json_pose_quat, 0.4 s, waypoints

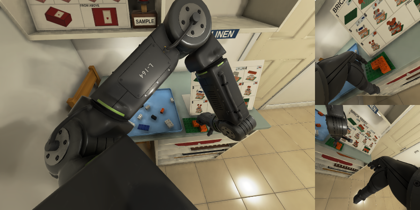R 351 -240 296, 0 0 -100, 92 39 0, 81, tips 13 -10 103, 18 89 104, 3 90 105, -11 90 102, -24 88 86. L 451 64 92, 0 0 -100, -57 -82 0, 49, tips 13 3 104, 13 -81 106, 5 -36 62, -8 -34 55, -18 -32 50. Base. Head 43 49. Camera 110 54 540, 48 45 -75, 68 -73 0
{"right": {"position": [0.351, -0.240, 0.296], "rotation": [0.002, 0.553, 0.833, 0.000], "gripper": 0.081, "thumb": [0.013, -0.010, 0.103], "index": [0.018, 0.089, 0.104], "middle": [0.003, 0.090, 0.105], "ring": [-0.011, 0.090, 0.102], "little": [-0.024, 0.088, 0.086]}, "left": {"position": [0.451, 0.064, 0.092], "rotation": [0.000, 0.954, -0.300, 0.001], "gripper": 0.049, "thumb": [0.013, 0.003, 0.104], "index": [0.013, -0.081, 0.106], "middle": [0.005, -0.036, 0.062], "ring": [-0.008, -0.034, 0.055], "little": [-0.018, -0.032, 0.050]}, "base": [0.000, 0.000, 0.000], "head": [0.749, 0.849]}

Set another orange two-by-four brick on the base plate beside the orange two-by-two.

{"right": {"position": [0.351, -0.242, 0.295], "rotation": [0.001, 0.553, 0.833, 0.001]}, "left": {"position": [0.451, 0.063, 0.092], "rotation": [0.000, 0.954, -0.300, 0.002], "index": [0.013, -0.081, 0.105], "little": [-0.018, -0.032, 0.051]}, "base": [-0.020, -0.083, 0.214], "head": [0.747, 0.849]}
